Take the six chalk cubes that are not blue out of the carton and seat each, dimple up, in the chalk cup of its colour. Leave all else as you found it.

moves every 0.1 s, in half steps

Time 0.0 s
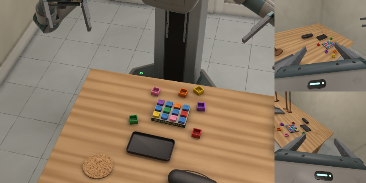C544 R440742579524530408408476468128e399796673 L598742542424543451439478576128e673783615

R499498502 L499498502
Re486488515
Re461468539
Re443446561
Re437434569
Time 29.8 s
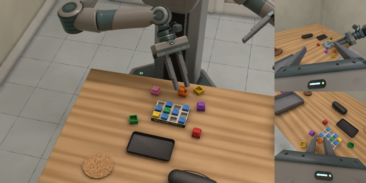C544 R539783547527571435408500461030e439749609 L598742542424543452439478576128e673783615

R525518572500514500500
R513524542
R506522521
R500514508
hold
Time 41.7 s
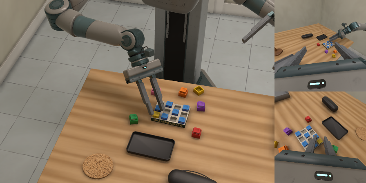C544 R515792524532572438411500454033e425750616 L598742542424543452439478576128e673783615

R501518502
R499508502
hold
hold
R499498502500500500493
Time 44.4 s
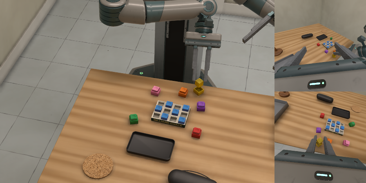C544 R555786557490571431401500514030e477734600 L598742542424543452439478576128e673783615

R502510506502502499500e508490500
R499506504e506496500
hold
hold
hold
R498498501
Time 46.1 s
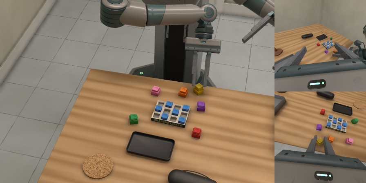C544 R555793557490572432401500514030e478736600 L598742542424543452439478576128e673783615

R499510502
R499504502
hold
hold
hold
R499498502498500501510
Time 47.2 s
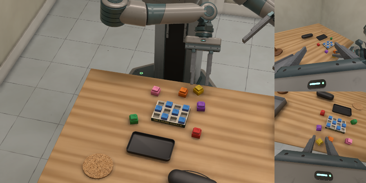C544 R555789557490572431401500514045e478735600 L598742541424543452439478576128e673783615

R506400534500500500517e507402504
R508392550e515374510
R508402556e515368516
R507424550e515400516
R502450535e514438512
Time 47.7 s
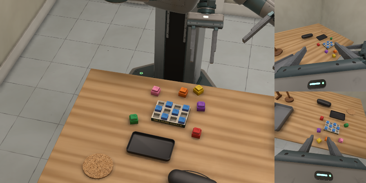C544 R557770567490571431401500514060e480712602 L598742542424543452439478576128e673783615

R502476520e508472506
R500490508
hold
hold
hold
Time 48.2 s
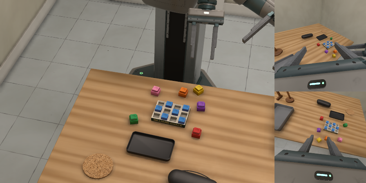C544 R557768568490572431401500514060e481708603 L598742541424543452439478576128e673783615

hold
hold
hold
hold
hold
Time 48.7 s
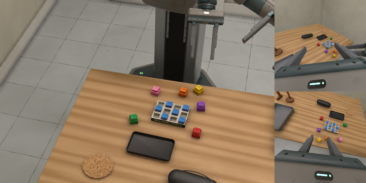C544 R557768568490572431401500514060e481708603 L598742542424543452439478576128e673783615

done
